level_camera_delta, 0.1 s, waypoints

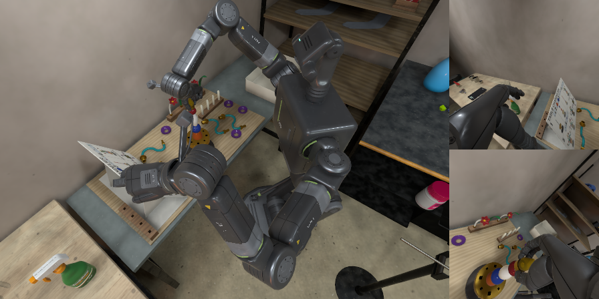R -171 692 747, 2 100 4, 24 -5 97, 21, tips 15 27 125, 24 63 125, 6 63 125, -10 42 57, -22 42 51. L -200 491 285, -22 88 42, 97 16 17, 96, tips 15 12 123, 23 -106 124, 6 -106 125, -10 -40 66, -22 -39 60. Base. Camera 1876, -4 80 59, 100 4 0

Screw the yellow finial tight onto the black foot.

R501501500500499500485t500504499i500499500m500498499r500500501l501499502 L500500499499500500500t500500500i500500500r500500500l500500500 B501501500
